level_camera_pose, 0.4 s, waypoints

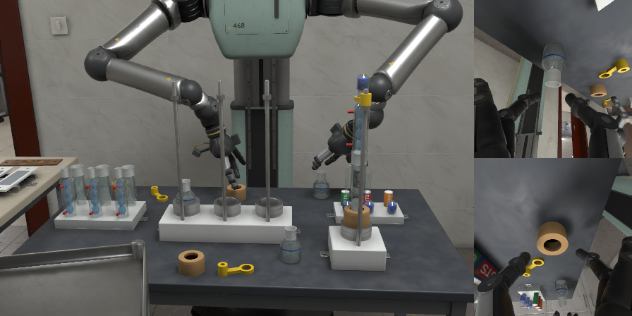R -19 547 1500, 34 94 -3, 9 0 100, 73, tips 0 -46 145, 23 102 129, 0 45 147, -23 103 129. L 246 501 1488, -44 74 50, -76 0 -65, 38, tips 0 29 145, 23 -101 131, 0 -27 147, -23 -101 131. Base. Camera 611, -1 31 95, 100 3 0
R495637625534594497509500600073t500500500i500500500m500500500r500500500 L562625622456574550424500435038t500500500i500500500m500500500r500500500 B500500500

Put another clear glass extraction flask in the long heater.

R495643625534594497509500600062t500507500m500493500r500499501 L562625622456574550424500435039i500497497r500497497
